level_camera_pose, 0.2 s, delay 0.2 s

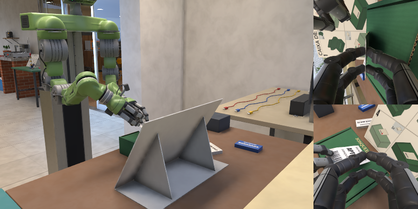R -73 316 1056, 77 62 17, 21 0 -98, 0, tips 18 -5 146, 18 8 146, -18 8 146, -18 -5 146. L -64 351 1146, 65 42 -64, -29 91 30, 0, tips 18 5 146, 18 -7 146, -18 -6 146, -18 5 145. Base. Camera 484, 0 23 97, 100 1 0
R482579514577562517521500402000t500500500i500500500m500500500r500500500 L484588536565542436471591530000t500500500i500500500m500500500r500500500 B500500500

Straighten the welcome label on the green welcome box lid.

R496587518571562535544500410000t500503499i500495498m500497498r500503499 L483593538554564445455577545000t500490495i500514493m500513493r500489495
